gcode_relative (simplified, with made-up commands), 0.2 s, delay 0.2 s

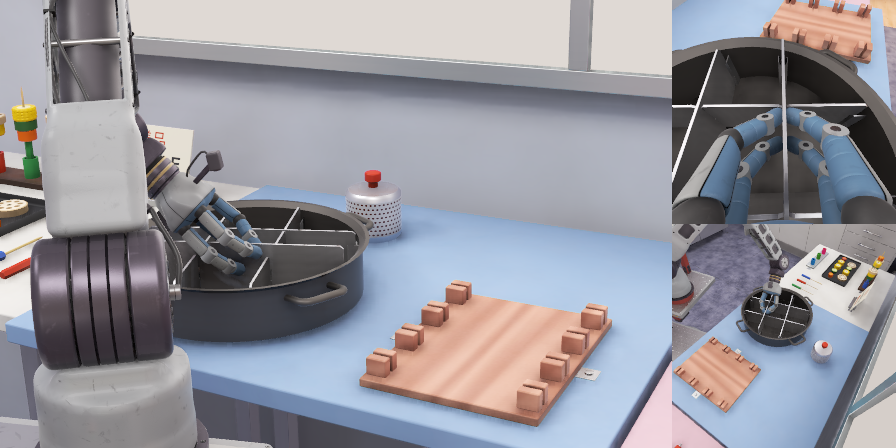R 769 34 80, 3 -73 -69, -100 -7 3, 0, tips 19 -6 146, 18 7 147, -18 6 146, -18 -6 146. Base. Camera -631 -463 656, 91 24 -34, 24 -97 -3

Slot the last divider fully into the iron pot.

G91 G1 X0.1 Y0.0 Z-3.8
